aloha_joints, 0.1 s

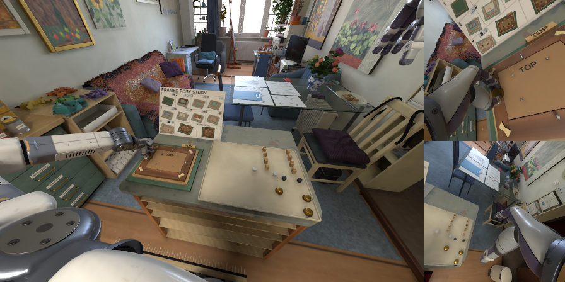R joints 125 30 -81 74 -94 98 -137, 591 -161 543, 0 0 -100, 100 0 0, 96, tips 15 -12 123, 21 106 124, 4 106 125, -13 107 122, -28 104 102. L joints 58 96 -83 108 51 -40 59, 445 544 58, -1 0 -100, -92 -40 1, 16, tips 16 -31 124, 24 -61 125, 6 -62 126, -10 -42 57, -22 -42 51. Torso joints 718. Base. Head 25 41. Camera 127 35 597, 68 32 -66, 42 -91 0
[1.013, 1.674, -1.450, 1.891, 0.884, -0.703, 1.028, 0.16, 0.016, -0.031, 0.124, 0.024, -0.061, 0.125, 0.006, -0.062, 0.126, -0.010, -0.042, 0.057, -0.022, -0.042, 0.051, 2.188, 0.525, -1.408, 1.285, -1.636, 1.706, -2.387, 1.00, 0.015, -0.012, 0.123, 0.021, 0.106, 0.124, 0.004, 0.106, 0.125, -0.013, 0.107, 0.122, -0.028, 0.104, 0.102, 0.718, 0.000, 0.000, 0.000, 0.433, 0.720]

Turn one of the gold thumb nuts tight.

[0.968, 1.701, -1.424, 1.815, 1.223, -0.511, 0.485, 0.01, 0.016, -0.045, 0.120, 0.022, -0.053, 0.123, 0.006, -0.055, 0.122, -0.010, -0.043, 0.056, -0.022, -0.042, 0.051, 2.189, 0.525, -1.408, 1.286, -1.636, 1.707, -2.386, 1.00, 0.015, -0.012, 0.123, 0.021, 0.106, 0.124, 0.004, 0.106, 0.125, -0.013, 0.107, 0.122, -0.028, 0.104, 0.102, 0.718, 0.000, 0.000, 0.000, 0.433, 0.720]
